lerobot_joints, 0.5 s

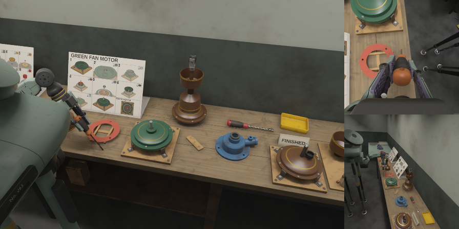R joints -87 83 68 131 59 93 -133, 528 36 141, -5 -47 -88, -100 9 0, 31. Torso joints 594. Base. Camera -224 -529 934, 74 16 -65, 22 -98 1
{"j1.pos": -87.5, "j2.pos": 82.8, "j3.pos": 68.0, "j4.pos": 130.8, "j5.pos": 58.7, "j6.pos": 92.7, "j7.pos": -133.1, "grip.pos": 25, "t1.pos": 594.4, "forward.pos": 0.0, "left.pos": 0.0, "turn_left.pos": 0.0}

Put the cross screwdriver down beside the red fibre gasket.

{"j1.pos": -89.3, "j2.pos": 83.9, "j3.pos": 70.4, "j4.pos": 130.7, "j5.pos": 63.5, "j6.pos": 94.8, "j7.pos": -130.1, "grip.pos": 18, "t1.pos": 594.3, "forward.pos": 0.0, "left.pos": -0.2, "turn_left.pos": 0.0}
